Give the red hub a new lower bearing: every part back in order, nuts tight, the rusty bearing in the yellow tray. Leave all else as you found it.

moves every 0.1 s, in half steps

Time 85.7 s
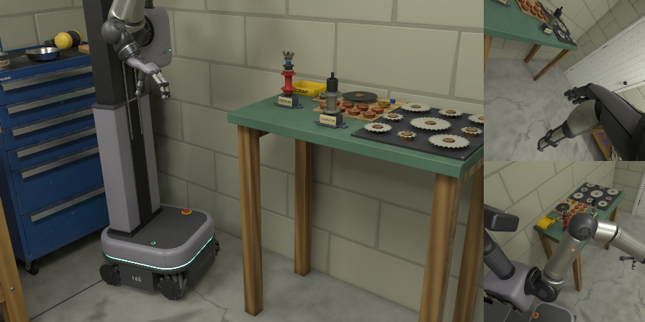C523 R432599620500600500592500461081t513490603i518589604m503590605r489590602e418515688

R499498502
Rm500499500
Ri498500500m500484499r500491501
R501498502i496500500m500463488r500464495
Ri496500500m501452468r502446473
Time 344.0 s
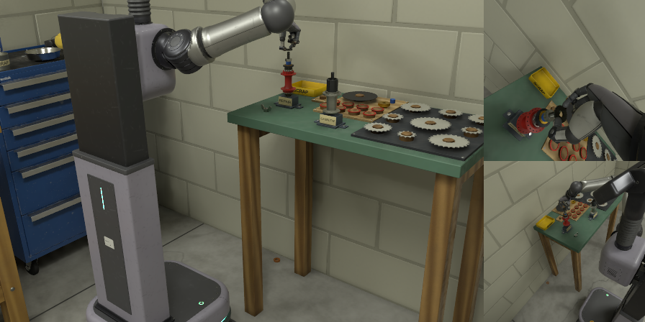C523 R537587701500600500566500575016t514518592i515555592m505538553r491536547e521546608

hold
hold
R499500502
R499502504
R499506504
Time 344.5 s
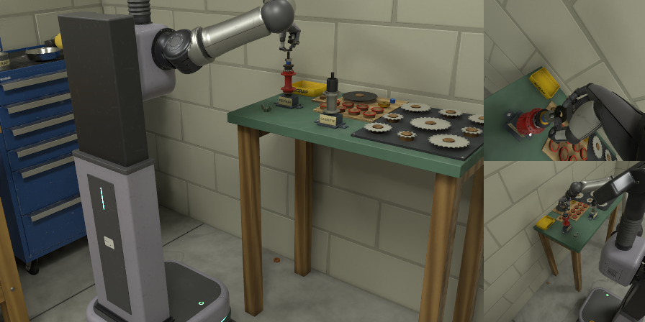C523 R537587702500600500565500576016t514518592i515555592m505538553r491536547e521546608

R499506502
R499506502
R498506499
hold
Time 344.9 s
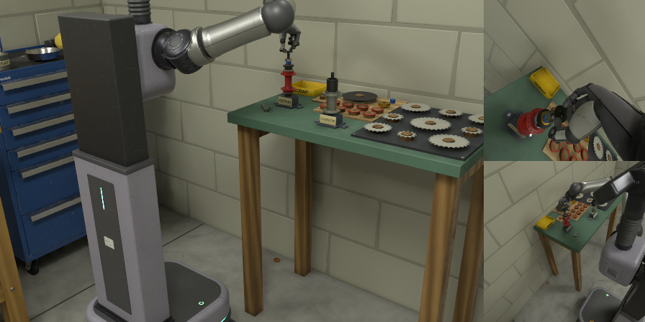C523 R538589702500600500565500576016t514518592i515555592m505538553r491536547e521546608

hold
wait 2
R498500501
R498506501
R498510501
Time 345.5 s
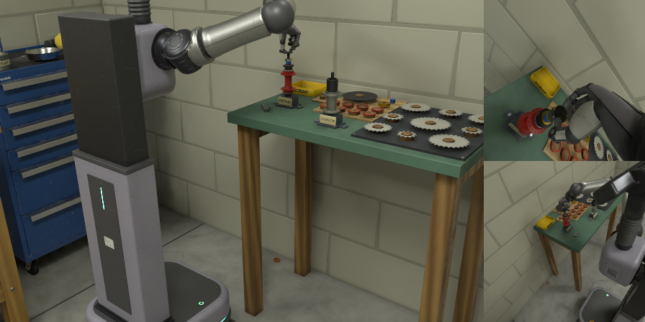C523 R538589702500600500565500576016t514518592i515555592m505538553r491536547e521546608

R498512501
R498514501
R498514499
R498514499
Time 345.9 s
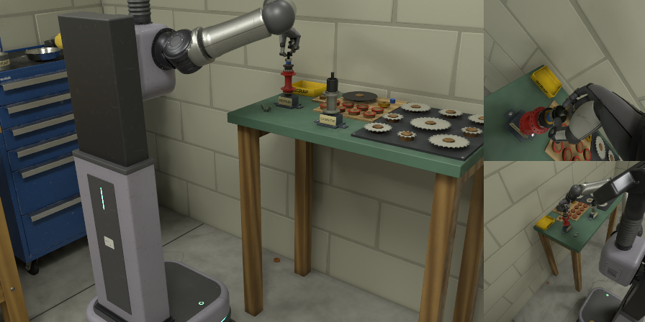C523 R537592702500600500565500576016t514518592i515555592m505538553r491536547e522547608

R498512499
hold
hold
R498500501
hold
